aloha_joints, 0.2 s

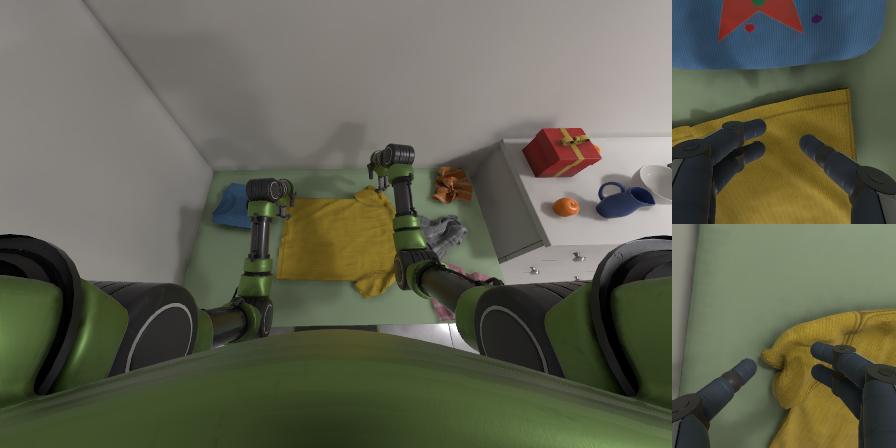R joints -3 19 86 15 -67 157, 647 -161 847, 0 0 -100, -90 -43 0, 50, tips 0 -34 145, 12 33 146, -12 33 147. L joints -2 1 108 13 -71 160, 528 184 837, 0 0 -100, 93 -36 0, 30, tips 0 23 145, 12 -25 146, -12 -24 146. Torso joints 619. Base. Head 0 64. Camera 96 0 1603, 43 0 -90, 0 -100 0
[-0.027, 0.015, 1.884, 0.235, -1.238, 2.795, 0.24, 0.000, 0.023, 0.145, 0.012, -0.025, 0.146, -0.012, -0.024, 0.146, -0.060, 0.339, 1.493, 0.263, -1.176, 2.738, 0.40, 0.000, -0.034, 0.145, 0.012, 0.033, 0.146, -0.012, 0.033, 0.147, 0.619, 0.000, 0.000, 0.000, 0.002, 1.121]

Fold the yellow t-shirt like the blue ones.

[-0.026, 0.096, 1.785, 0.228, -1.219, 2.804, 0.21, 0.000, 0.019, 0.144, 0.012, -0.020, 0.146, -0.012, -0.020, 0.146, -0.060, 0.339, 1.492, 0.263, -1.176, 2.737, 0.39, 0.000, -0.034, 0.145, 0.012, 0.033, 0.146, -0.012, 0.032, 0.147, 0.619, 0.000, 0.000, 0.000, 0.003, 1.120]
